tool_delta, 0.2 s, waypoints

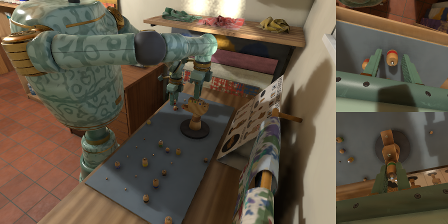R 144 413 723, 0 100 0, 48 0 88, 18. L 56 582 934, -1 100 0, 48 0 88, 42. Base. Camera 617, 2 58 82, 100 -4 0

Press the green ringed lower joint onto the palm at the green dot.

R500500508500500499483 L499500500500500500500 B500500501
